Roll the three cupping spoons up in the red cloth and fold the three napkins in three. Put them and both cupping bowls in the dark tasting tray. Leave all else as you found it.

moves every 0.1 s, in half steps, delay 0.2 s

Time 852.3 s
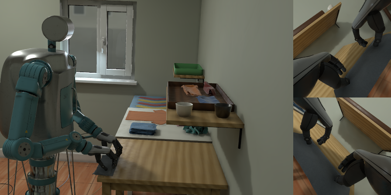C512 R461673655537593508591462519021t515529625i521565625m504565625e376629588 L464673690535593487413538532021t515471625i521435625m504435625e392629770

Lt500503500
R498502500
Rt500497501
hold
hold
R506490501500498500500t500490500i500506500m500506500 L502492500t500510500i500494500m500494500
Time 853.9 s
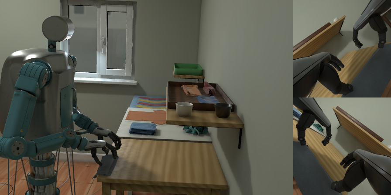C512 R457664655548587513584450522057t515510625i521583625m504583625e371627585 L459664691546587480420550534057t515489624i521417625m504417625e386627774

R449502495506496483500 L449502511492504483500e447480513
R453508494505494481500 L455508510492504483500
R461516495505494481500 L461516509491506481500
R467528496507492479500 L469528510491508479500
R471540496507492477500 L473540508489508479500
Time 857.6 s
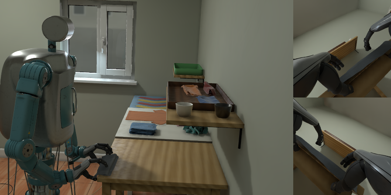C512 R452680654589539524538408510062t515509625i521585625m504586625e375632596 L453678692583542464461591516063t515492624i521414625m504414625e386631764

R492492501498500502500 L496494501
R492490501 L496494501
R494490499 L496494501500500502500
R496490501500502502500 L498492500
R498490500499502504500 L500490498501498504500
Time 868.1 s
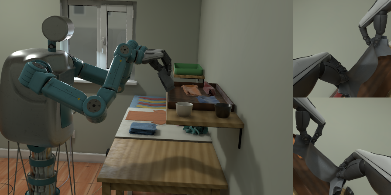C512 R526556649561578513576438516000t514540626i521552626m503549626e451589598 L528556688559578478427563527000t516464626i525451625m505450626e461587752

R576504494500500500500 L576504496500500500500
R570510496e511468505 L570510494
R564514495500500500500e509466495 L564514495500500500500e508476487
R558518494e508474501 L558518494e508472497
R550520495500500500500 L550520497e508476497
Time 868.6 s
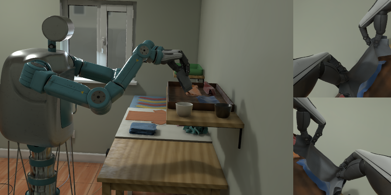C512 R546556648560579513577438517000t514540626i521552626m502549626e455581602 L548556686558579478426562527000t516464626i525451625m505450626e464580746

R542522498 L542522500500500500500
R534522497 L532524498
R526524496 L526524498
R520524497 L520524499
R516526498 L516526500
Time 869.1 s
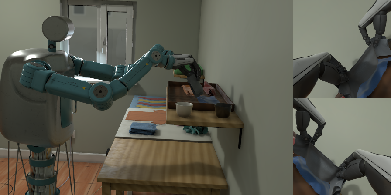C512 R557562647560579513577439517000t514540626i521552626m502549626e457577604 L559562685557579478426561527000t516464626i525451625m505450626e466575744

R512524498 L512524498
R508522499 L508520499
R504512499 L504512499
hold
hold
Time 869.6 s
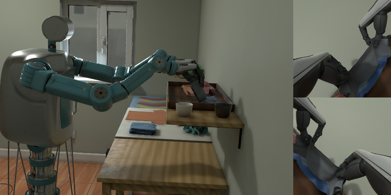C512 R560568646560579513577439517000t514540626i521552626m502549626e456578605 L563567685558579478426562527000t516464626i525451625m505450626e466577742

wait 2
R504504499500502500500 L504504501500498500500
R508508501500502498500 L508508501500496498500
R508512501501504496500 L508512499499496496500
R508514501501504496500 L508516497499496496500
R504518499501504496500 L504518497499496496500
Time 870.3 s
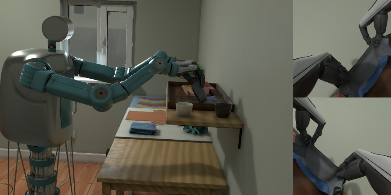C512 R561568646561579512577438516000t514540626i521552626m503549626e456579606 L564568685558578479426562526000t516464626i525451625m505450626e466578741

R500518500499504496500 L500520500499496496500
R496520499499506496500 L496520501497496496500
R492520501500506498500 L492518501498494498500
R490522501 L490520501500494498500
R490520501500502500500 L490520499
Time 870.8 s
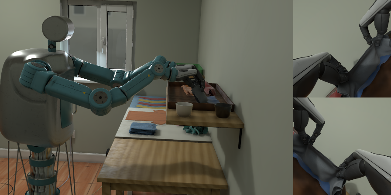C512 R562573646564576510575435512000t514540626i521552626m503549626e455583607 L564574685562576480427565522000t515463625i525451625m505450626e464582741

R490520499500502500500 L490522501
R490520499500502500500 L490518501500498500500
R488518500500502500500 L488518502
R486518500500502500500 L486516500500498500500
R486516502500502500500 L486518502500498502500
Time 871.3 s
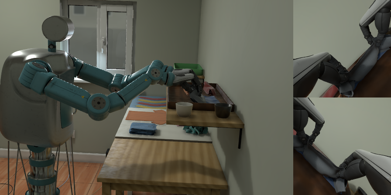C512 R559578647565576508575435510000t514540626i521552626m503549626e453589606 L562578685563575482427566520000t515463625i525451625m505450626e462588741

R486516502500502502500 L486514502500498502500
R484512500501502504500 L484514502501498504500
R482512500499502504500 L484514502503498504500
R482512500499502504500 L482512500503498504500
R482510502 L482512500501498504500
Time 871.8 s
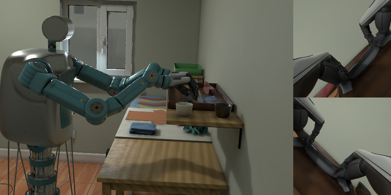C512 R555582647564577507576436509000t514540626i521552626m503549626e451593605 L558583686562577483426564519000t515463625i525451625m505450626e461592743

R482510500501500504500e494504487 L482508500501500504500
R482508500499500506500e498498482 L482506500501500504500
R484506500e498498486 L482508500501500506500
R484506502499500504500 L484508502501500506500
R486504502501500504500 L486504502503500504500
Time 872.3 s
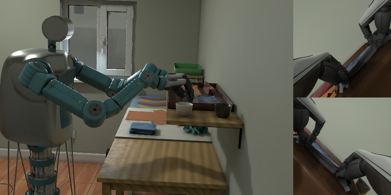C512 R550585647561579506579439509000t514540626i521552626m503549626e450595603 L553585686560579485424562519000t515463625i525451625m505450626e459595744

R488504502501500504500 L488502502
R490502499 L490502501500500502500
R494500499498500502500 L494502501501500504500
R496500501 L496500501
hold
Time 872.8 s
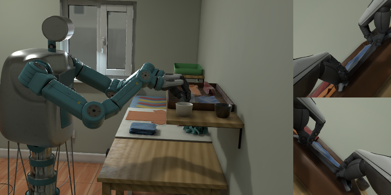C512 R547586647559581506580441509000t514540626i521552626m503549626e449596601 L549586686557581485422559520000t515463625i525451625m505450626e458596745

L500500500
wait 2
R504494499 L504494499500500498500
R508488499502500498500 L508488501499500496500
R512482498501500496500 L512482500499500496500
R514478498501500494500 L514478500499500494500
